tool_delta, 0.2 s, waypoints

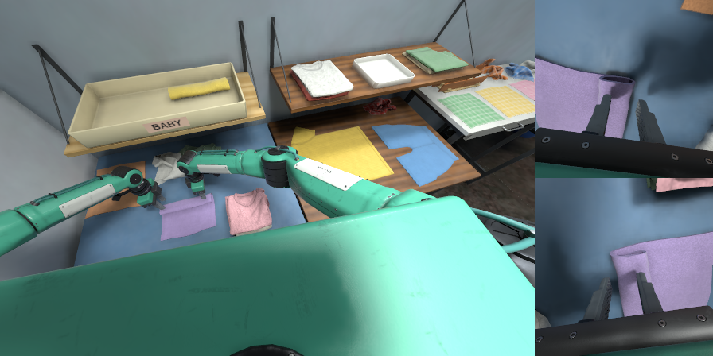R -298 757 355, -5 99 -14, 28 -12 -95, 34. L -476 759 305, 12 99 -8, -28 11 95, 34. Base. Camera 806, 0 87 50, 100 0 0

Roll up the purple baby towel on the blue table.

R499498500499500500500 L500504500502500500500 B500500500
